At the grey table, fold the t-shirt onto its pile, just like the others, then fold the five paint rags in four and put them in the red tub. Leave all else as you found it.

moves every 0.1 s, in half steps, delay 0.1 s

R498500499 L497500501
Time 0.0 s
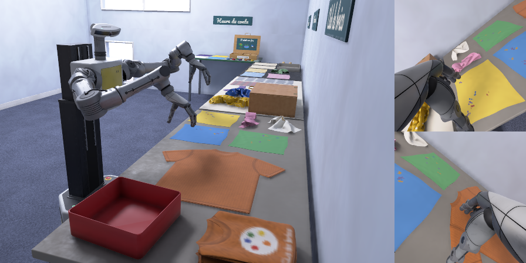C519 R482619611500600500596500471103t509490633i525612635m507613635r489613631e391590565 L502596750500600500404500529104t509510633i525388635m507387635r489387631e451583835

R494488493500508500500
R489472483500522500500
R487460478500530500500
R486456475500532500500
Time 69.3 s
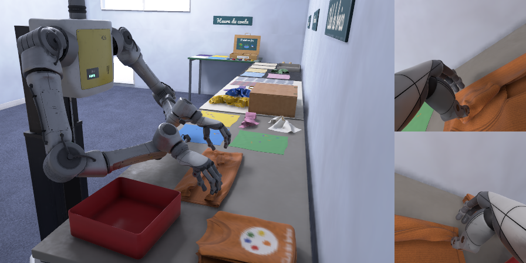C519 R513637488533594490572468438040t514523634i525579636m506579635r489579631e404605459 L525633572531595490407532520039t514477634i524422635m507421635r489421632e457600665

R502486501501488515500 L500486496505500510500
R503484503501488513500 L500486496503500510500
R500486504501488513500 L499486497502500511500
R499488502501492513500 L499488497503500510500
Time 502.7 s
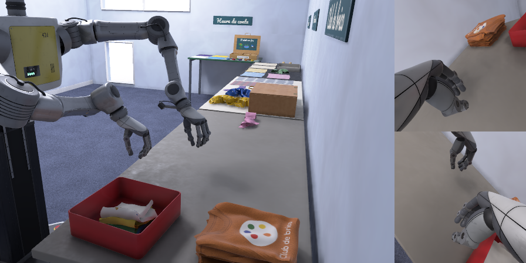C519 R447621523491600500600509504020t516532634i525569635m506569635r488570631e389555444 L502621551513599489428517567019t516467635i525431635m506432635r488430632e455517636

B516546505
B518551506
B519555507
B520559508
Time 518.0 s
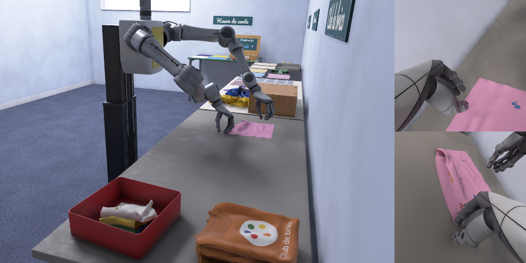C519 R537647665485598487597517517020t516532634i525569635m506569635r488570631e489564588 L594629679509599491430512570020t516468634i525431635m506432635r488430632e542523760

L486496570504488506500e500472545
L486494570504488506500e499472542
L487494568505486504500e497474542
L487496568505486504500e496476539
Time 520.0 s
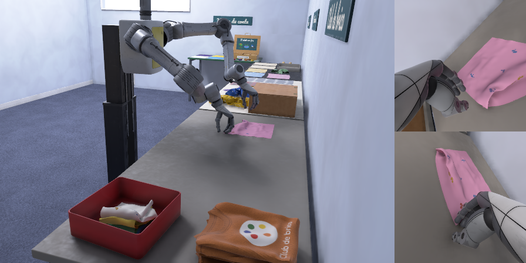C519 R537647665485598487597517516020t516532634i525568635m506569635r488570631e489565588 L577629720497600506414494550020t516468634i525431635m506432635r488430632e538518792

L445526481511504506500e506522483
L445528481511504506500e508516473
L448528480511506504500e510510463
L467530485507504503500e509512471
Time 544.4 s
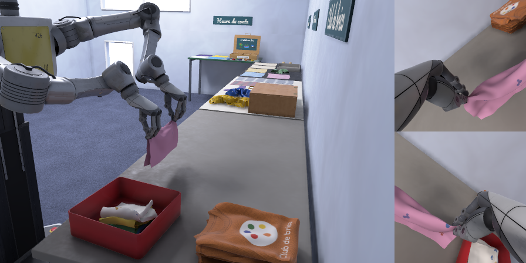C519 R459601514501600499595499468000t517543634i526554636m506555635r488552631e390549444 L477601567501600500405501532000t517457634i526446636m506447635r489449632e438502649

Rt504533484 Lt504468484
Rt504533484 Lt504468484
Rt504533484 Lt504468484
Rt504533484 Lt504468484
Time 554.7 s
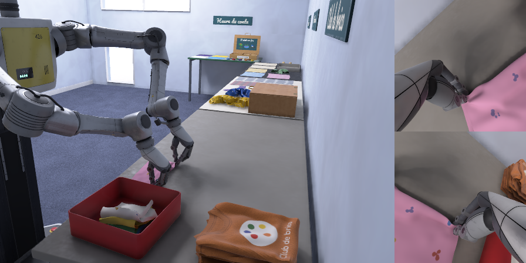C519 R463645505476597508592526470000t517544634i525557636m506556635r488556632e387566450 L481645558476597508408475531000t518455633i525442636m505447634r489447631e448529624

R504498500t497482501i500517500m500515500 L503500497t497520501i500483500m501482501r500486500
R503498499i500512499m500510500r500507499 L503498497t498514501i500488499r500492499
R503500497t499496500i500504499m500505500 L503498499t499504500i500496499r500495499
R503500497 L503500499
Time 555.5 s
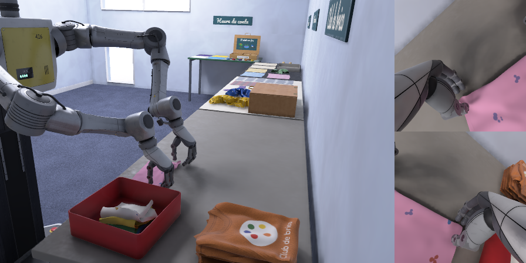C519 R466644504476597508592526470030t515527634i525574635m506574635r488574631e388565451 L483644557476597508408475531030t515472634i525426635m507426635r489426631e448529622

R503500499
L498500499
L498500499
hold
hold
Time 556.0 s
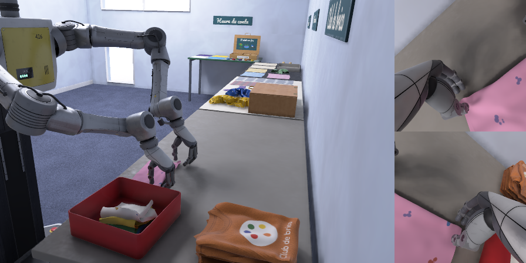C519 R466644504476597508592526470030t515527634i525574635m506574635r488574631e389565451 L484644557476597508408475531030t515472634i525427635m507426635r489426631e448529622

R508496495t499497500i500503500m500503500r500504500 L508496495t499503500i500497500m500497500r500497500
R521492491t499494500i500507500m500507500r500507500 L521492491t499506500i500493500m500493500r500494500
R526490488t499492500i500508500m500508500r500508500 L526490488t499508500i500492500m500492500r500492500
R523488490e512482513 L523490491500502500500
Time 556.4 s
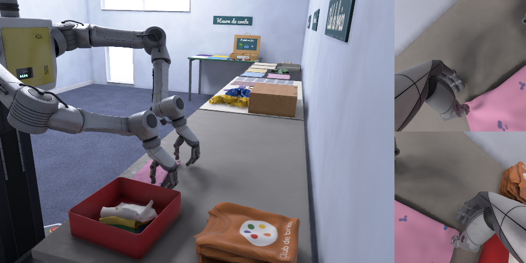C519 R470643503475597508592526470042t514522634i525580635m506580635r488581631e390564453 L488643555476597508408474531041t514478634i525420635m507420635r489420631e449528619

R514482492500490496500e506478500 L506482496499510497500
R504476495498478493500 L490476503498518495500
R498476495499474491500 L483474506497522492500
R499474497501472492500 L483472506495524492500
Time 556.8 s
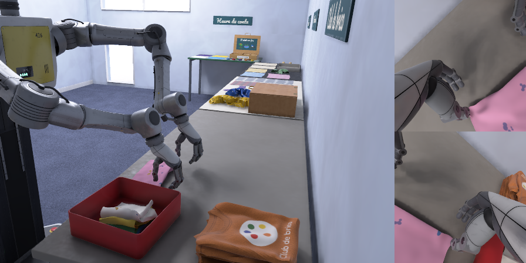C519 R473639501478597505595523479047t513519634i525583635m506583635r488583631e390561452 L488639555479597509411477539046t513481634i525418635m507418635r489417631e449525620

R500474496499472491500 L483476506495524492500
R499474497499474491500 L483476504496524494500
R500474496501474492500 L483476504496524494500e496476522
R499476497501472492500 L481476504496524494500
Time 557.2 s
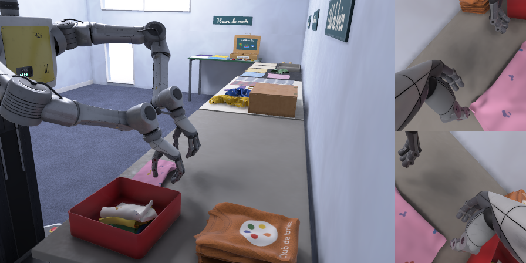C519 R473633500484599500599516502047t513519634i525583635m506583635r488583631e388556445 L485633556487599509419484557046t513481634i525418635m507418635r489417631e447521630

R495484507500470494500 L472486500495528496500
R494494517502468494500 L465494495494530498500
R494498521504466495500 L460498491494532498500
R493500523504466495500 L460500491494532498500
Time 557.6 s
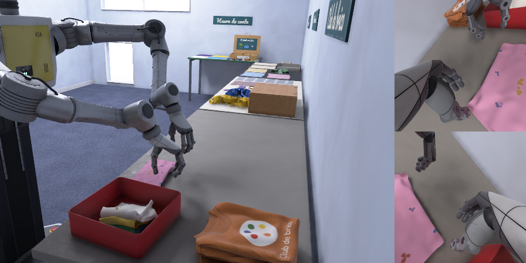C519 R473630503489599498596511525047t513519634i525583635m506583635r488583631e387553443 L479630555493599508434489574046t513481634i525418635m507418635r489417631e446521635

R493498523504466495500 L460500491496532499500
R494498521504466495500 L461500490496532499500
R494496521504466495500e514474503 L461498490494532498500
R491498522504466495500 L460498491494532500500
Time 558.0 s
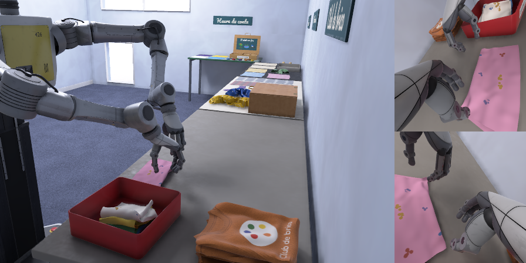C519 R472630507493600498588507547047t513519634i525583635m506583635r488583631e388552443 L472630553496600507451492587046t513481634i525418635m507418635r489417631e445521637

R491498522503466497500 L462498492494532500500
R494498521503466497500 L461498490494532498500
R494498521504466495500 L461500490496534499500
R491498522504466495500 L460500491496534499500
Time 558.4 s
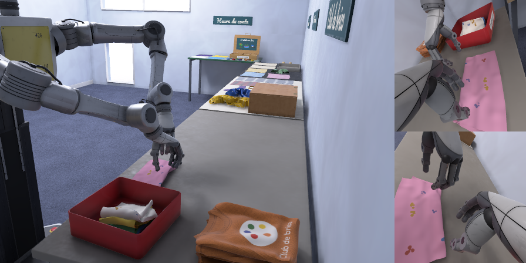C519 R471629512496600499573504568047t513519634i525583635m506583635r488583631e390547444 L464629551499600503473497596046t513481634i525418635m507418635r489417631e445522639

R492498521501466496500 L461498490494532498500
R494498521501466496500 L463500490494530498500
R496502528503472497500 L470504484496526499500
R496506533503476499500 L475510476499522502500
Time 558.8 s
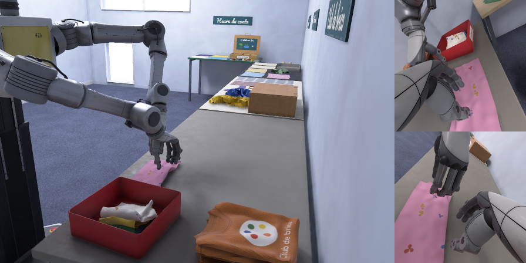C519 R471629518500600501553499585047t513519634i525583635m506583635r488583631e394544448 L456629548501600499498501600046t513481634i525418635m507418635r489417631e445522638

R496512533500478500500 L478512473499520502500
R498512533500478500500 L478510473500518500500
R498510533500478500500 L478510473500518500500
R497510535500478500500 L476510472500518500500
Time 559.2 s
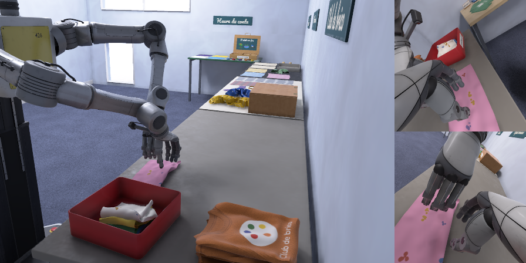C519 R471631526500600501537499593047t513519634i525583635m506583635r488583631e397548455 L452631542500600499513501599046t513481634i525418635m507418635r489417631e447522630

R498510533501478498500e519520541 L478510473498518499500
R497510531503480499500e516516538 L479510475498516499500
R497506518500488500500 L485508484500510500500
R497502507
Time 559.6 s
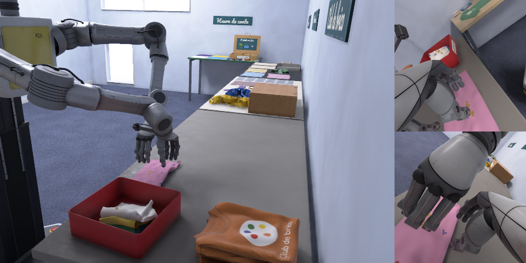C519 R471633532500600502525498597047t513519634i525583635m506583635r488583631e399551460 L449633538500600498524501597046t513481634i525418635m507418635r489417631e448523625

R498500499500500500500
hold
R496500499
R497502501 L498504499
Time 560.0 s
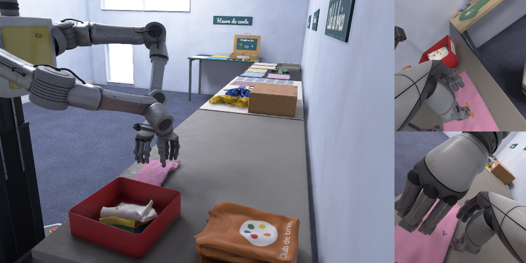C519 R471633532500600502524499597047t513519634i525583635m506583635r488583631e399551462 L448633537500600499524501597046t513481634i525418635m507418635r489417631e448523623

R497516501 L502516501
R497530503 L503530503
R496536505 L505538504
R496536505 L506538502
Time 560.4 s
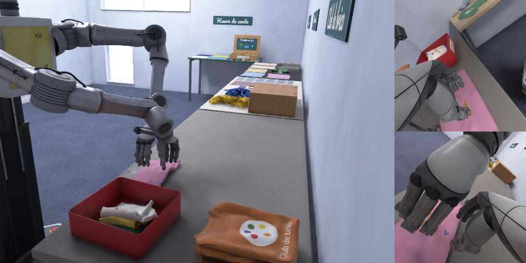C519 R471639533500600502524498597047t513519634i525583635m506583635r488583631e399555464 L449639538500600499524501597046t513481634i525418635m507418635r489417631e448528623

R497528501 L502530501
R496520500 L498520499
R496516499 L496516499
R496516499 L498516499500500500500
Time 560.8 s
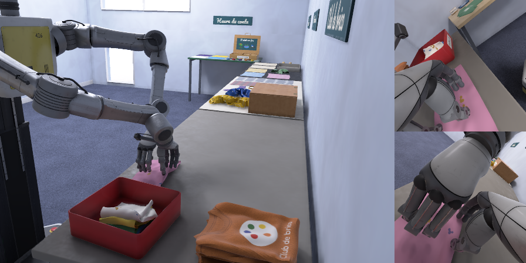C519 R470643533500600502524498597047t513519634i525583635m506583635r488583631e399558466 L450643538500600499524501597046t513481634i525418635m507418635r489417631e448532623

R498518499 L497518501
R498518499 L497518501
R496518500 L498516499
R496516500 L498516499
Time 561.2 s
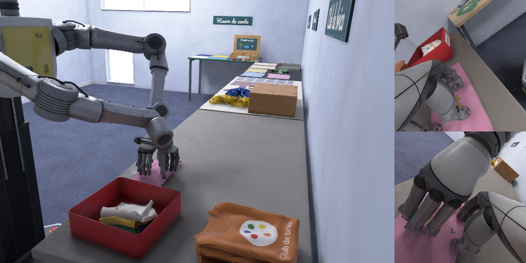C519 R470647533500600502524498597047t513519634i525583635m506583635r488583631e398561468 L450647538500600499524501597046t513481634i525418635m507418635r489417631e448536622

hold
Li500499500
hold
hold
Rt501504500i500497500m500497500r500497500 Lt501497500i500503500m500503500r500504500
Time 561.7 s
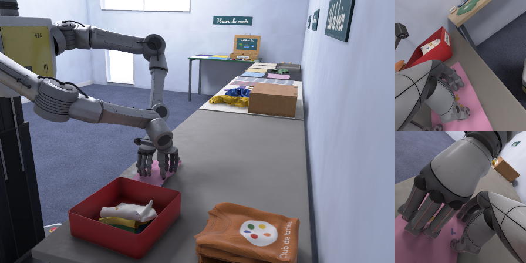C519 R470647533500600501524499597047t513519634i525583635m506583635r488583631e398561468 L450647538500600499524501597047t513481634i525418635m507418635r489417631e448536622

R498508499t501505500i500496500m500496500r500495500 Lt501495500i500504500m500504500r500505500
Ri500496500m500496500 Lm500504500r500505500
Ri500496500m500496500r500495500 Li500504500m500504500r500505500
Rt501504500i500496500m500496500r500495500 Lt501496500i500504500m500504500r500505500
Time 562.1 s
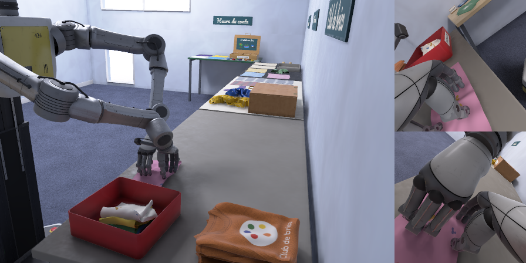C519 R471647533500600501524499597042t514521634i525579635m506579635r488578631e398561468 L450647538500600499524501597040t514478634i525421635m507422635r489422631e448536622

Ri500496500m500496500r500495500 Lm500504500r500505500
Rt501504500i500496500m500496500r500495500 Lt501496500i500504500m500504500r500505500
Rt501504500i500496500m500496500r500495500 Lm500504500r500505500
Rt501505500i500496500m500496500r500495500 Lt501496500i500503500m500504500r500505500
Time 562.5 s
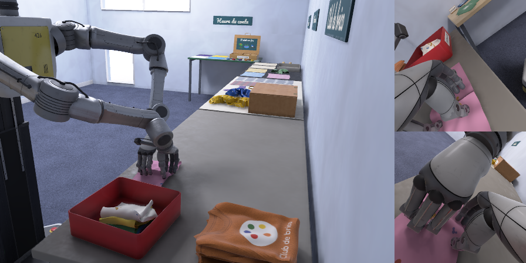C519 R471647533500600501524499597035t514522634i525573635m506573635r488571631e398561469 L450647538500600499524501597032t514475634i525426635m507427635r489430631e448536622

Ri500496500m500496500r500495500 Lt501496500i500503500m500505500r500505500
Rt501505500i500496500m500496500r500495500 Lt501496500m500505500r500505500
Rt501505500i500496500m500496500r500495500 Lt501496500i500503500m500505500r500505500
Rt501505500i500496500m500496500r500495500 Lt501496500m500505500r500505500
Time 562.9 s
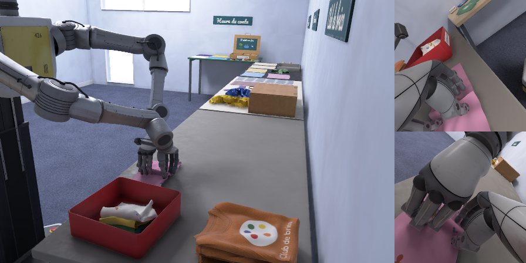C519 R471647533500600501524499597027t514525634i525569635m506568635r488564631e398561469 L450647538500600499524501597025t515472634i525429635m507432635r489436631e448536622

Rt501505500i500495500m500496500r500495500 L496510499t501496500i500503501m500505500r500505500
Rt501505500i499495500m500496500r500495500 Lt501496500m500505500r500505500
Rt501506500i499495500m500496500r500495500 Lt501495500i500503500m500505500r500506500
Rt501506500i500495500m500496500r500495500 L497510503t501495500i500504500m500505500r500506500
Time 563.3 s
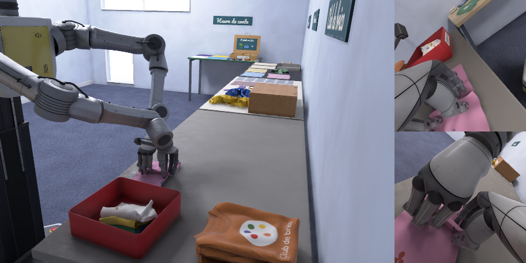C519 R471647533500600501524499597017t515529634i525563636m506563635r488558631e398561468 L450647538500600498524502597016t515468634i525433635m507438636r489443632e448536622

Rt501506500i500495500m500496500r500495500 Lt501495500i500504500m500506500r500506500
Rt501506500i500494500m500496500r500495500 Lt501495500i500504500m500506499
Rt501506500i500494500m500495500 Lt501494500i500504500m500506499
Rt501507500i500493499m500495500 Lt501494500i500504500m500506500
